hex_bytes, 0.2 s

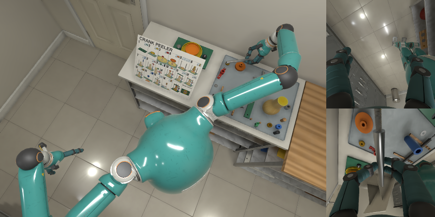R 507 926 600, -32 95 -3, 12 1 -99, 9, tips 0 -13 145, 12 12 146, -12 13 146. L -443 853 19, 0 100 0, 80 0 60, 126, tips 0 75 145, 12 -74 147, -12 -74 147. Base. Camera 1131, 0 95 30, 100 0 0

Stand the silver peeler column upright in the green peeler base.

7A27BD80A7E286776BFFF800800800800800800800800800800800800800800800000800800800800800800800800800800800800
